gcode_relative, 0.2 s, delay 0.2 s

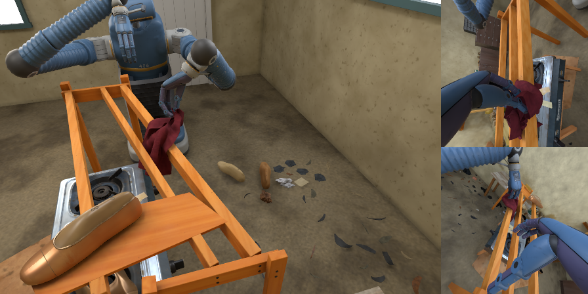R 632 -29 909, 0 0 -100, 100 0 0, 116, tips 15 -27 139, 23 111 142, 6 111 142, -11 111 137. L 1011 90 801, 41 -20 -89, 47 88 2, 2, tips 17 -30 145, 25 -49 143, 6 -46 142, -11 -42 137. Camera 1880 35 1290, -78 20 -60, 26 97 -2

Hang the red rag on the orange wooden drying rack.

T1 G91 G1 X0.0 Y0.1 Z0.0
T2 G91 G1 X-0.4 Y1.6 Z-22.8 A0.0 B0.0 C0.0 S0.0
